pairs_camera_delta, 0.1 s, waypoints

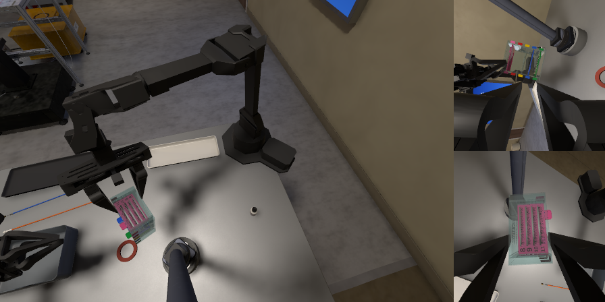R -213 105 402, 9 85 52, -71 42 -57, 50. L -357 184 389, 88 -20 44, -19 71 68, 20. Camera 653, 0 -52 -85

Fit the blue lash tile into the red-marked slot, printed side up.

R: rotation rx=+0.0 ry=+0.1 rz=+0.0 grip=-5 | L: position x=+45 y=+8 z=+5 rotation rx=+4.8 ry=+2.7 rz=+6.9
